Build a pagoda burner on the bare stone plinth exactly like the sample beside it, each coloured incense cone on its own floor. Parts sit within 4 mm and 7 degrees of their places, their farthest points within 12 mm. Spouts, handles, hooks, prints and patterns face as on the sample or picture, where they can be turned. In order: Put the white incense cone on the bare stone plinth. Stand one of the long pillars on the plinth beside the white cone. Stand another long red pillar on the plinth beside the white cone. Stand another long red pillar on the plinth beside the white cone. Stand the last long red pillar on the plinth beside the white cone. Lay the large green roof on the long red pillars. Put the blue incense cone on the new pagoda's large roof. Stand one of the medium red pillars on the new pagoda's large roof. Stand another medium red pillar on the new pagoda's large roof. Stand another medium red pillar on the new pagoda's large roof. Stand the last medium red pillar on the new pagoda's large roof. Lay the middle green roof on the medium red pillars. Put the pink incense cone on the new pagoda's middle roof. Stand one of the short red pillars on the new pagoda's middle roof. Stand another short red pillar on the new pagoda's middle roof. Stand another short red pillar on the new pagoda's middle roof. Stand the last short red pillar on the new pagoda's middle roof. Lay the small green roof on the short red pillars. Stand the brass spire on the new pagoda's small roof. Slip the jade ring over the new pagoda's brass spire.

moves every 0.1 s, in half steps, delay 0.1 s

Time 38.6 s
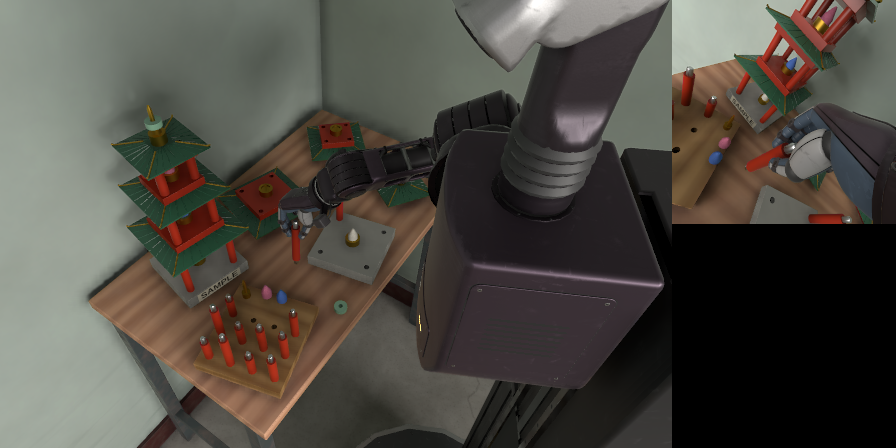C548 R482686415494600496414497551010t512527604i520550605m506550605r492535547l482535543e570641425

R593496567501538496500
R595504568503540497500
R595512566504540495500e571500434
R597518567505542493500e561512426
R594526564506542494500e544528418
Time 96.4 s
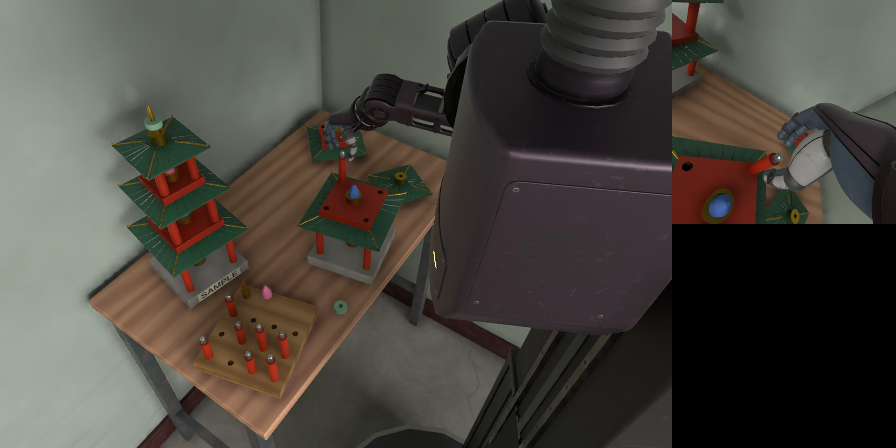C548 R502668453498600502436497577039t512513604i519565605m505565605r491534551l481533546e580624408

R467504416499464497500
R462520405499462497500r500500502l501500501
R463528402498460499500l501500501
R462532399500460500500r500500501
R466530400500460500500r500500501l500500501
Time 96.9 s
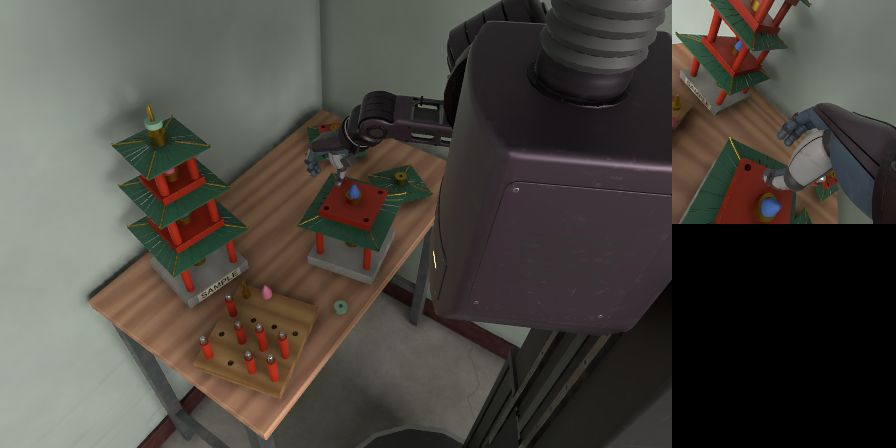C548 R494671433498600501416498554039t512513604i519565605m505565605r491533554l482534549e581624407

R466530399498458499500l500499501
R466528399498458499500
R468528399498458499500
R468528399498460499500
R471530398499460497500
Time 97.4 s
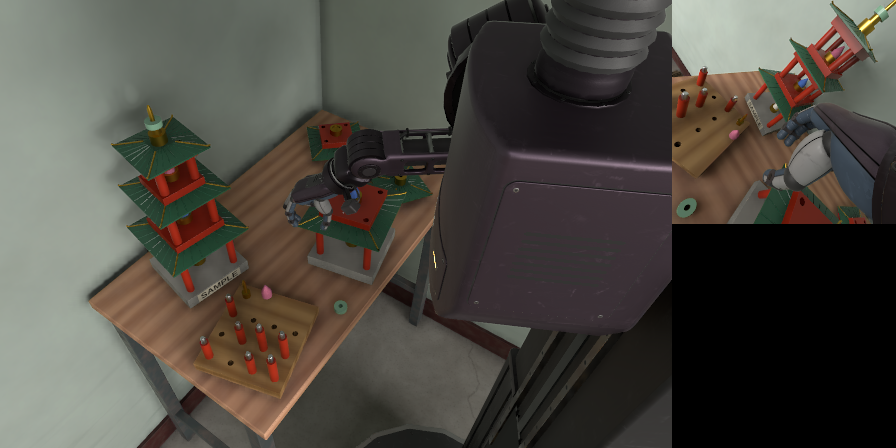C548 R486678408499600501402498522039t512513604i519565605m505565605r491533555l482533550e577627406

R468532399499460497500
R468534401498458499500
R467538403498458499500
R468542406500460500500
R470548413500462500500
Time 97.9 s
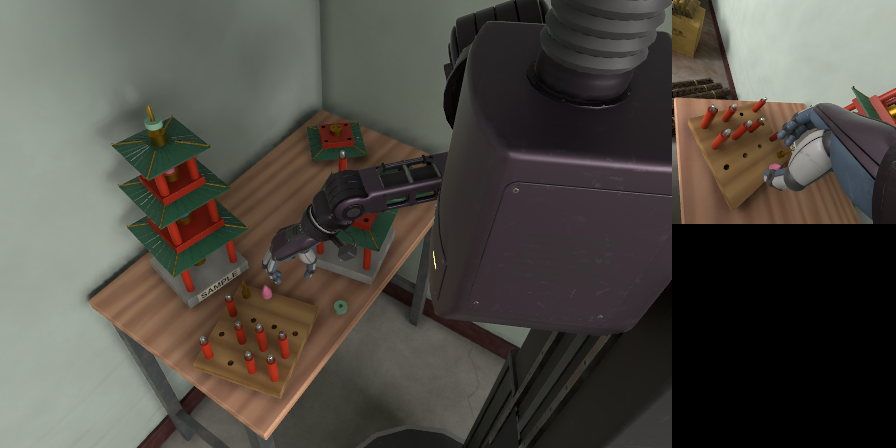C548 R479686384500600500401500488039t512513604i519565605m505565605r491533555l482533550e567633405

R474554425498462499500
R481558442498468499500
R488552468498478499500
R495540485500486500500
R499524496
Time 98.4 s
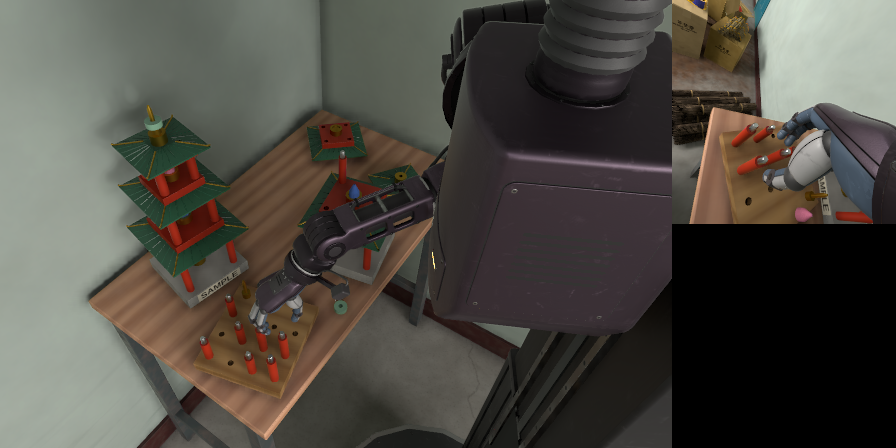C548 R474699370500600500407500462039t512513604i519565605m505565605r491533555l482533550e556637403

R501514496
hold
hold
hold
R500516500t500512500i500488500m500488500
R500534500
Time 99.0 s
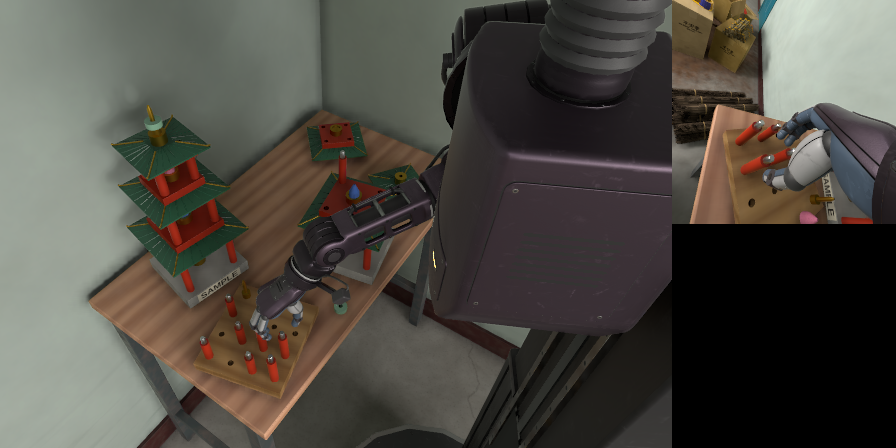C548 R475702370500600500408500461039t512513604i519565605m505565605r491533555l482533550e554638403

R501548498t500512500i500488500m500488500
R499548497t501502500i500499500m500499500
R499540497t501506498i500497499m500497499r500501499l500500499
R501528498t501500500i500499500m500499500r500501500l501500500
R501514498t500504499i500497499m500497499
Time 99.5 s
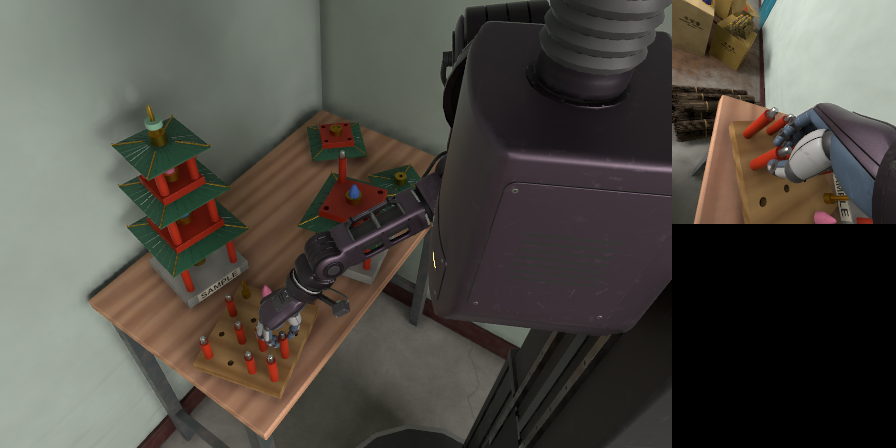C548 R475711370500600500408500461015t513525604i520554605m505553605r492533555l482533550e552639400

R501506498t500507498i500495499m500496499r500500498l500500498
Rt500509498l500500498
Rt501508498
R499494497t501509498i499496499m500496499r500500498l501501498
R498486499i499495499m500495498r500500498
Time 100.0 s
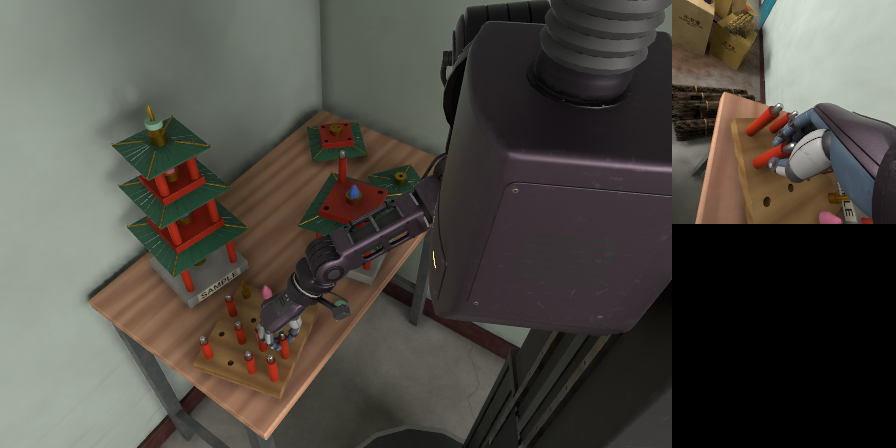C548 R475713370500600500408500461010t513528604i520551605m505551605r492534553l482533548e551639400

R500470500500502500500t501509497r500500498l501500498
R503452503500506500500t501510497i499494498m500494498r500500498l500500498
R515434518500516500500r500500498
R529426538500526500500r500500498l500500498
R543424558500534500500t501511497r500501498
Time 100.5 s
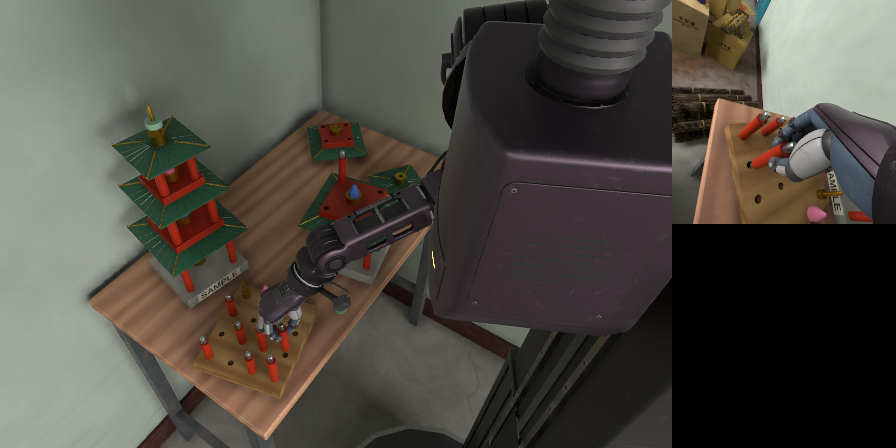C548 R476705371500600500406500465010t513528604i520551605m506550605r492534550l482534545e556638401

R551430571502538501500
R557436582502540501500
R561442586502540501500
R558444587502540501500
R557444591502540501500t502511496r500501499l500501499
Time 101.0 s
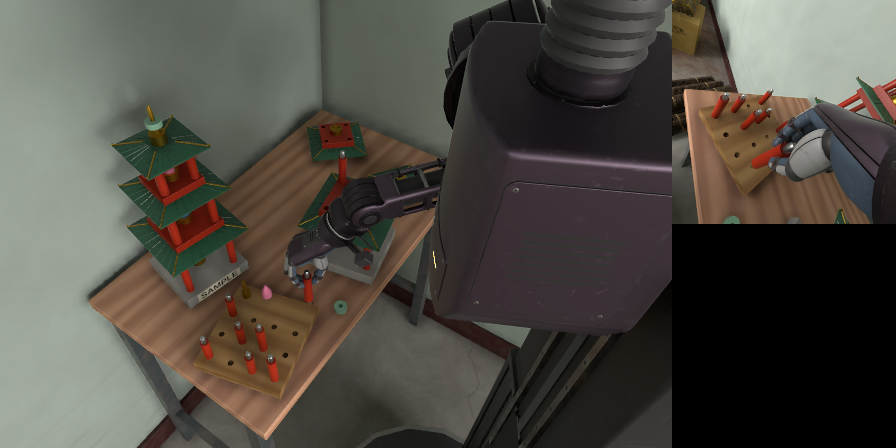C548 R488688389499600500400499495010t513528604i520551605m506550605r492535548l482533544e575630404

R553446594500540500500
R552448593500540500500
R551450595502540501500
R553454596502540501500
R556458597502540501500
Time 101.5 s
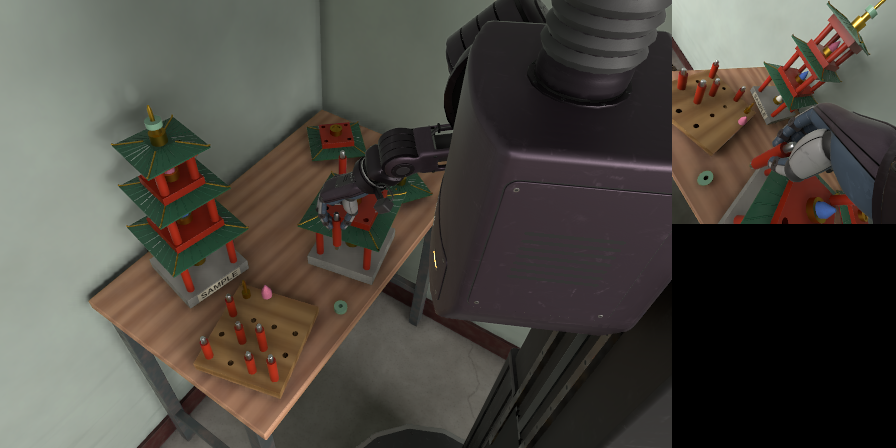C548 R501675412499600500404499528010t514528604i520551605m506550605r492535547l482534543e590618405

R557464595502538501500
R559472596502538501500e530472487
R560480594502538501500e521496471
R558494587500536500500e509522457
R549510571500532500500e499530461
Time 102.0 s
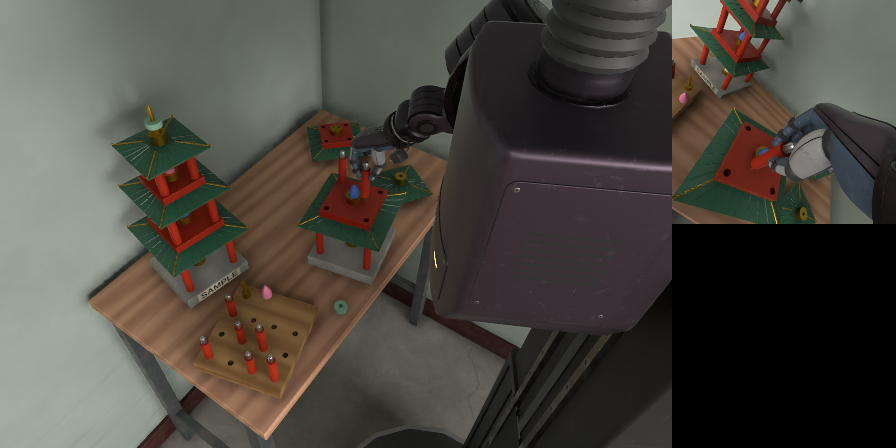C548 R515667436498600501418498558010t514528604i520551605m506550605r492535547l482534543e598610402

R534526546501524498500e491528473
R515532523503514499500
R504528508503508499500
R498516499
R497508497
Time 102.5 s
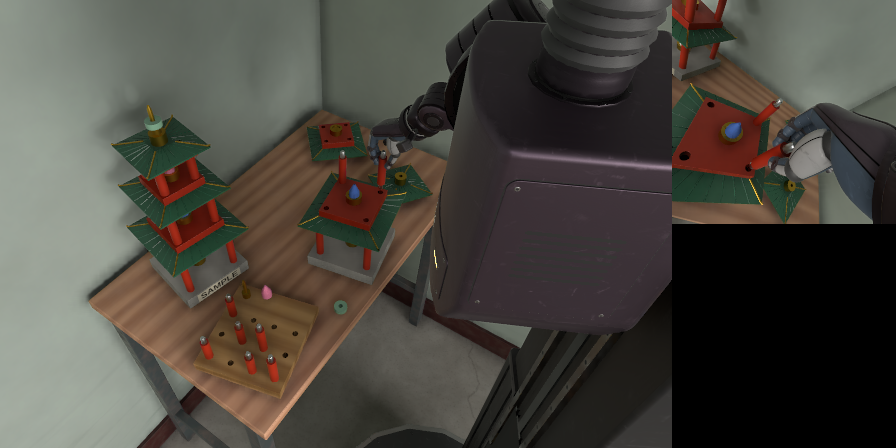C548 R523672447498600502430497571010t514528604i520551605m506550605r492535547l482534543e597616396

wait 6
R496498499
hold
hold
hold
R499502497
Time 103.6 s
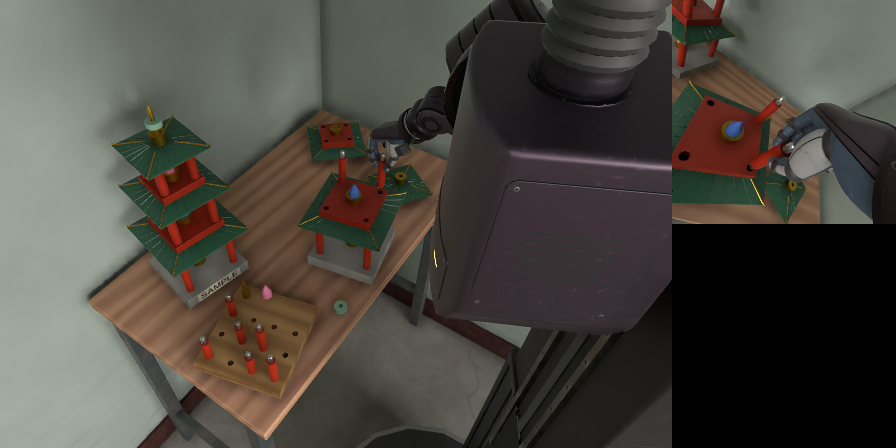C548 R523673447498600502430497572010t514528604i520551605m506550605r492535547l482534543e596617395

R499506496
R499512497
R499512497
R498510499
R499504497
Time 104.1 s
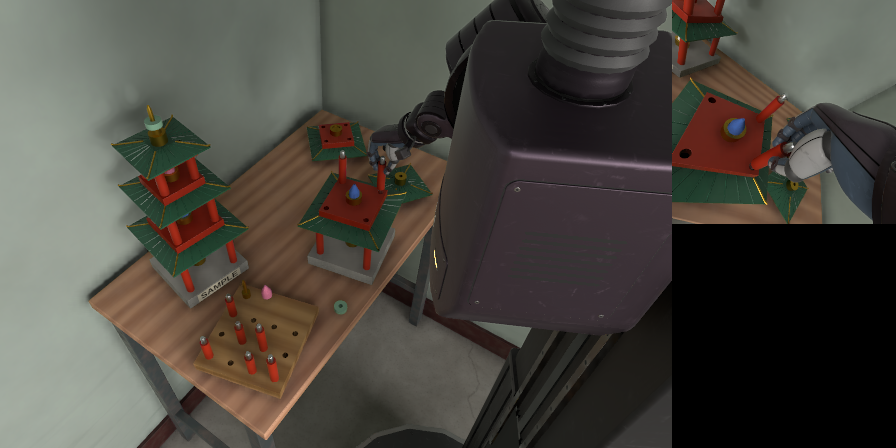C548 R523675447498600502430497572010t514528604i520551605m506550605r492535547l482534543e596618395

Rt500510497m499494497r499501499l500501500
hold
hold
R498512499t501516494i498492497m500492496
R498522499t502520492i498490497m500490495
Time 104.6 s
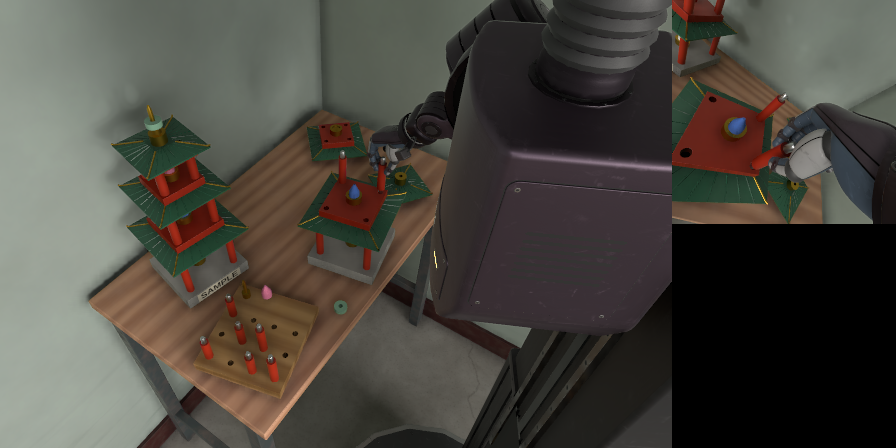C548 R523675447498600502430497572009t513528604i520551605m505549605r491536547l482535543e596618395

R498528499t502521492
R499528497t502520492
R499522497501500498500
hold
hold
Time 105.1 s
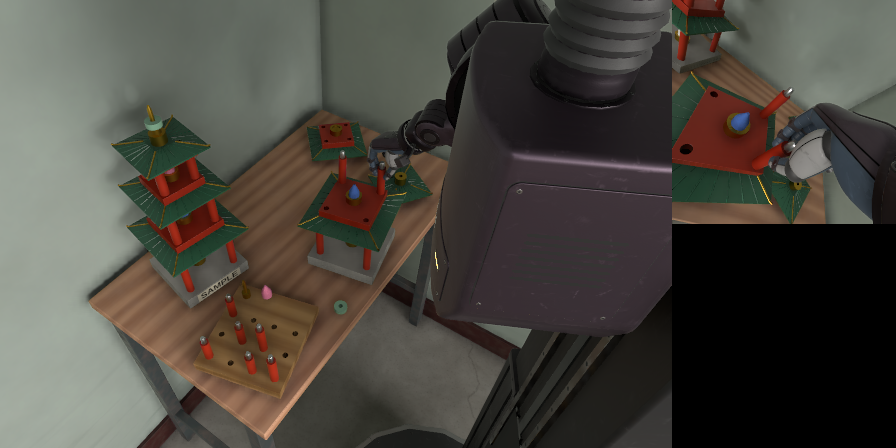C548 R523679447498600503430497572009t513529604i520551605m506549604r491536547l482535543e595620394

R498506499t501515495i499492498m499493497
R498500499t500505499i500497499m500497499
R498494499t500499500i500501500m500501500
R499488497t500497500i499503500m500503500
R499470497t500495500i500505500m500505500
R496454494t500486500i500514499m500515500r500499504l501498502
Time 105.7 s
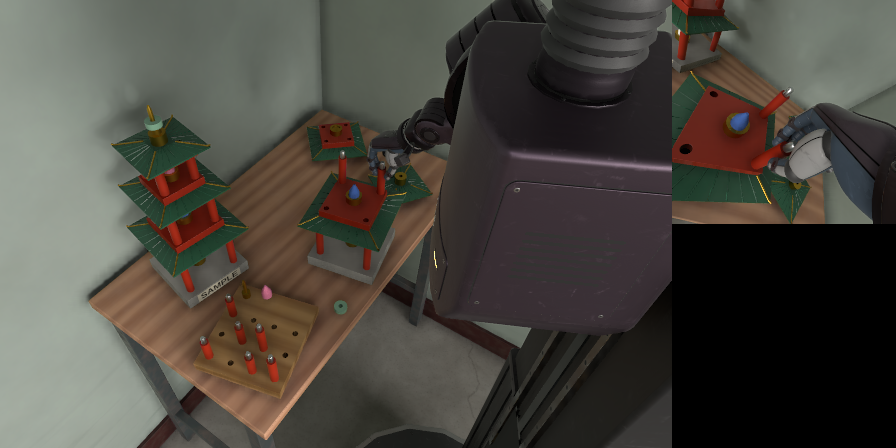C548 R523678447499600502430498572013t513526604i520553606m506551605r491536547l482535543e595619394

R485448484500492500500t500488500i500512499m500513500r500499503l500499502
R471454468500486500500i500508500m500509500r500498506l500498505
R454476445500478500500t499497500r500500503l500499503
R439502427500472500500r500501503
R427522414498468499500r500500502l501500501
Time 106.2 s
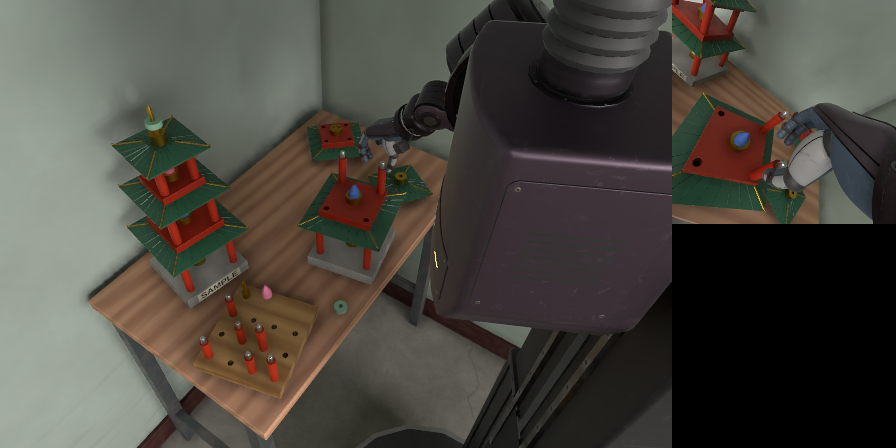C548 R519668442499600503425497566039t513514604i520566605m506565605r491534552l482533547e597616396

R423530408498466499500r500500502l501500501
R423534408499464497500l500500501
R423534406498464499500r500500501l500500501
R423534408498464499500r500499501l500500502
R423534406498466499500
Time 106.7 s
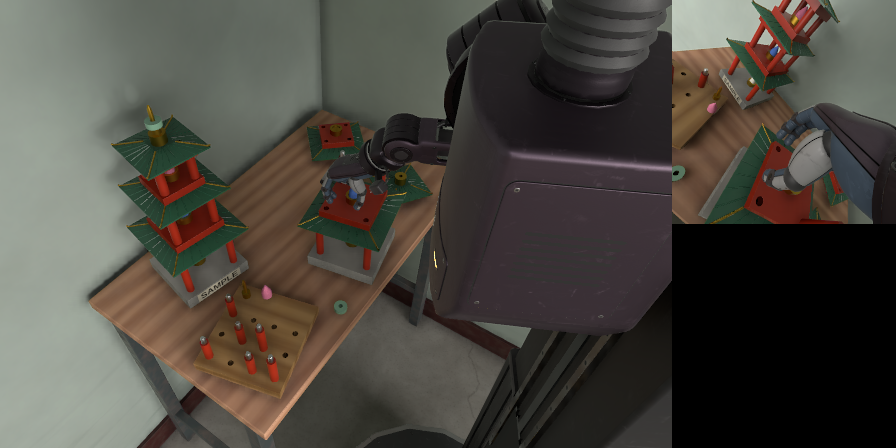C548 R501675420499600501409499542039t512513604i520566605m506565605r491535554l482533549e588624397

R423534406500464500500
R423534406498464499500
R423534408498464499500
R423536408498466499500
R423538406498466499500
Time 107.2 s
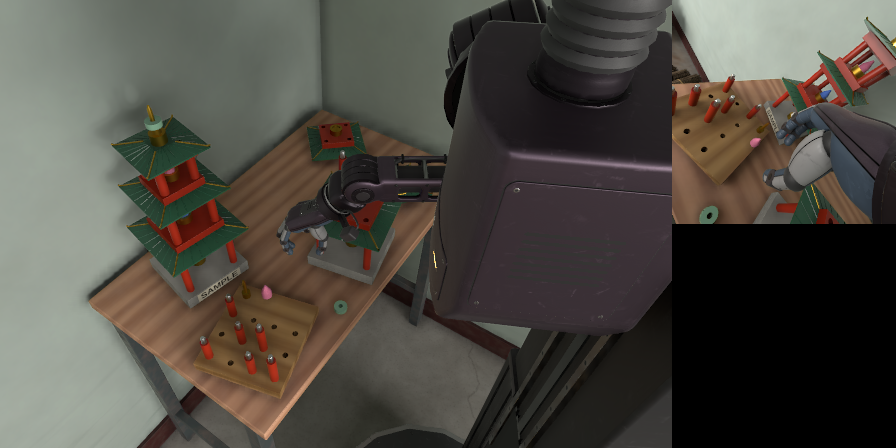C548 R483684398500600501401500513039t512513604i520566605m506565605r491534555l482533550e573634396

R425540407498464499500
R434546419498466499500
R442550430498470499500
R462552452498478499500
R479548471500484500500
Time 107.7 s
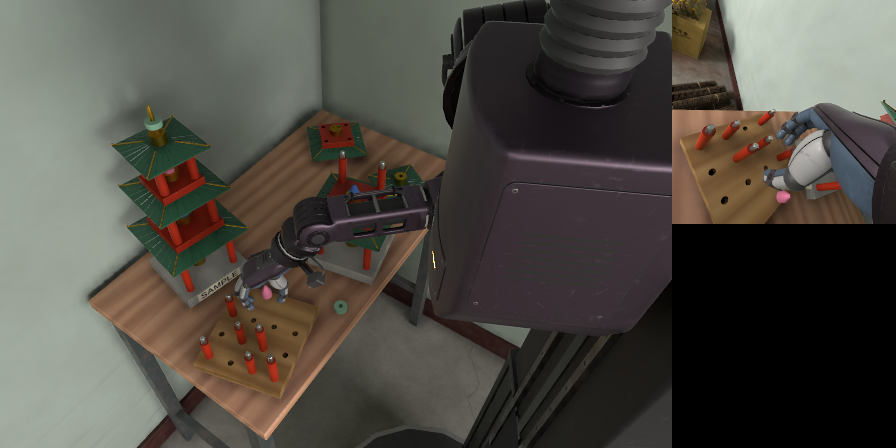C548 R467694377501600500401501485039t512513604i520566605m506565605r491534555l482533550e554641394

R493534489
R499518496
R501508498
hold
hold
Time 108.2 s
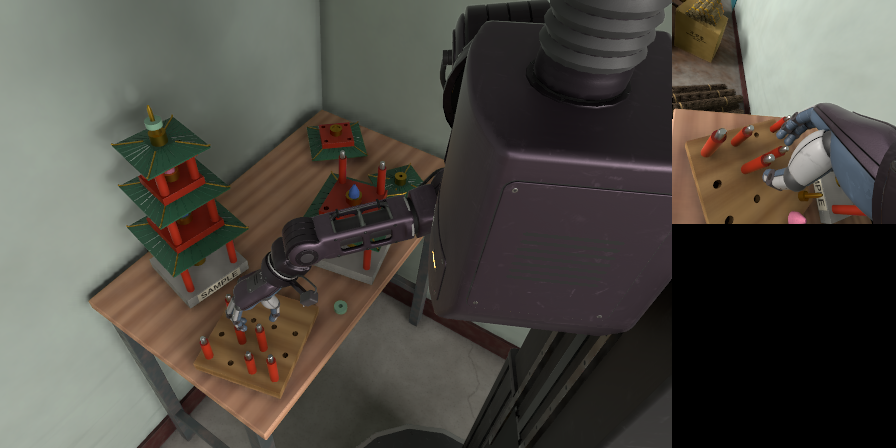C548 R464702374501600500402501478039t512513604i520566605m506565605r491534555l482533550e549642393

hold
hold
hold
R503500499
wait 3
R498516499499500502500t500506500i500494500m500495500
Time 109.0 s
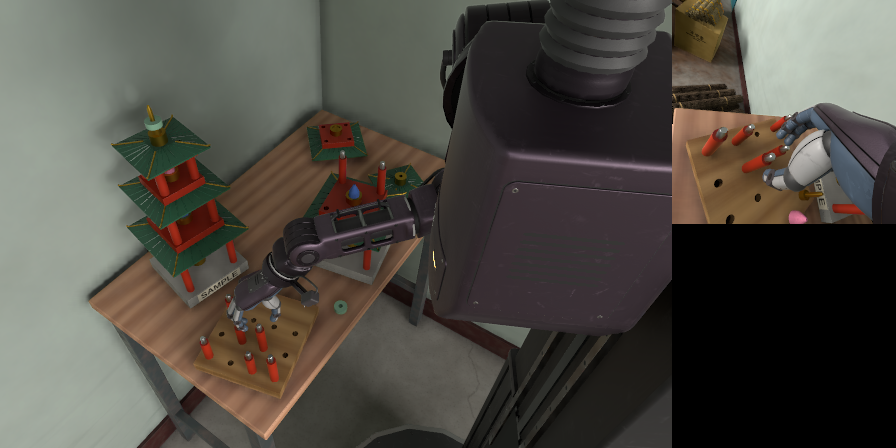C548 R464702374501600500402501478039t512513604i520566605m506565605r491534555l482533550e550642393

R498534499t500512500i500488500m500489500
R499546497t500512500i500488500m500489500
R499548497t500511500i499494500m499490500
R499540497t500503500i499494500m499496500
R499528497t500503500m500496500
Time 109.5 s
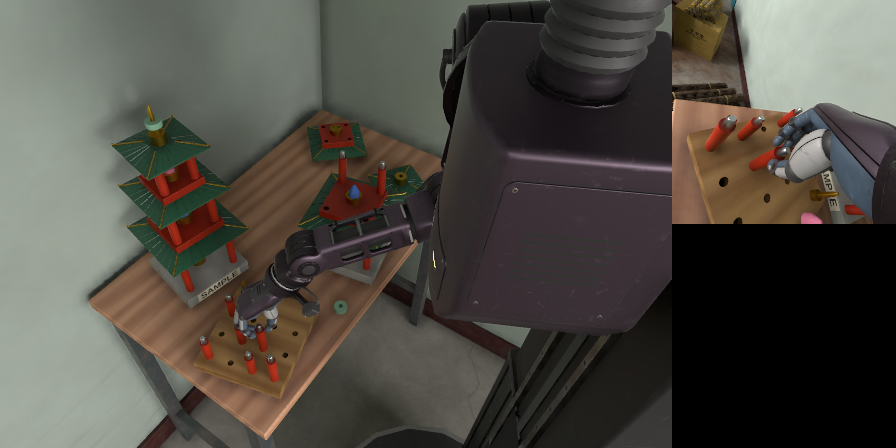C548 R464711374500600499402500478014t512526604i520554606m505553605r491534555l482533550e548643391

Rt500501499i500498499m500500499
R501504498t501507498i500498499m500498499r500500498l501500498
Rt501510497i500497499m500497499
Rt501509497i499497499r500500497
R498496499t501509497i499495498m500495498l501500498
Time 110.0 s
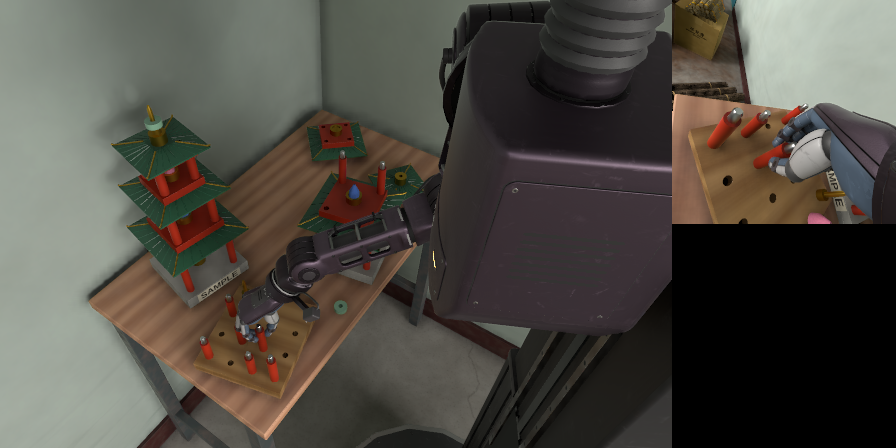C548 R464713374500600499402500478010t513528604i520551605m505552605r491534554l482533549e547643391

R498488499m500494498r500500498
R500470500500502500500r500500498l500500498
R504452506500504500500i499495499r500500498l500500498
R516438525500514500500t500510497r500500498
R529432549500522500500r500500498l500501498
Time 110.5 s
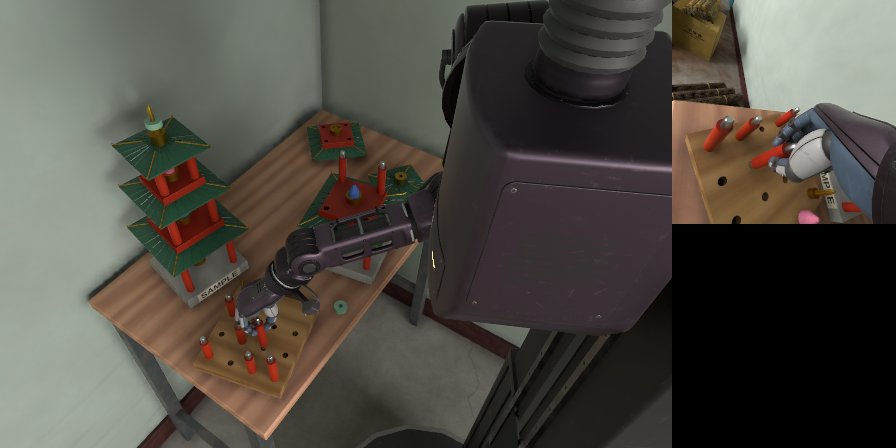C548 R464707375500600500402500480010t513528604i520551605m506551605r492534551l482533546e549643391

R543436571502530501500
R549440583502532501500
R555446590499534502500r500501498l500501499
R553448594499534502500
R553448594502534501500
